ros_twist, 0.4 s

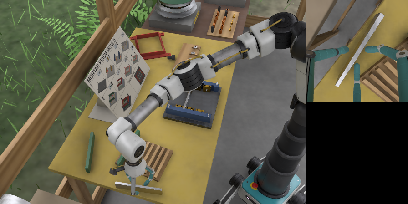R 706 -277 33, 0 0 -100, -78 -63 0, 42, tips 0 -27 199, 24 13 199, -24 14 199. Base. Camera 992 222 1166, -41 -53 -74, -76 65 -4

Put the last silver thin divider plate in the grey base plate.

twist: {linear: {x: 0.000, y: 0.000, z: 0.000}, angular: {x: 0.00, y: 0.00, z: 0.00}}
gripper: {position: 0.034}
thumb: {thumb_x: 0.000, thumb_y: 0.010, thumb_z: 0.000}
index: {index_x: -0.010, index_y: -0.005, index_z: 0.000}
middle: {middle_x: 0.011, middle_y: -0.006, middle_z: 0.000}
cmd_vel: {linear: {x: 0.000, y: 0.000}, angular: {z: 0.000}}
